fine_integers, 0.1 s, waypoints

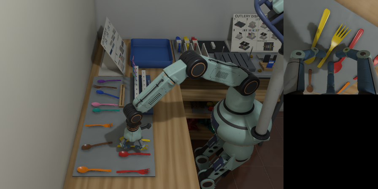R 558 217 881, 0 -5 -100, 7 100 -5, 28, tips 0 -22 133, 19 11 133, -19 11 133. Base. Camera 530 1086 1973, -1 -76 -65, -100 0 2
55791,21717,88106,1054,31330,-844,2826,0,-2196,13288,1882,1138,13312,-1944,1120,13264,0,0,0

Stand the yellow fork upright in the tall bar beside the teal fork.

55933,21564,86131,1072,31333,-832,2830,0,-2199,13281,1886,1148,13305,-1949,1130,13256,14,25,0
